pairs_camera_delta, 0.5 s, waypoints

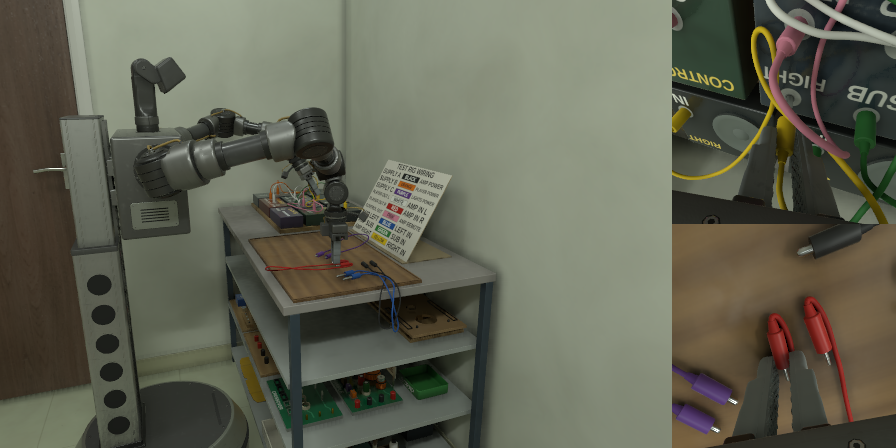R -1 105 1468, 0 97 25, 24 24 -94, 11. L -78 -133 2028, 52 84 14, -20 -4 98, 13. Base. Camera 501, 0 -97 -26

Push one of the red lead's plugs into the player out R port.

R: position x=-20 y=-75 z=+11 rotation rx=+3.2 ry=-6.7 rz=-3.8 grip=-10 | L: position x=+0 y=+6 z=-9 rotation rx=+9.6 ry=-0.3 rz=+0.7 grip=-13 | base forward=+0 left=+0 turn_left=+0.0
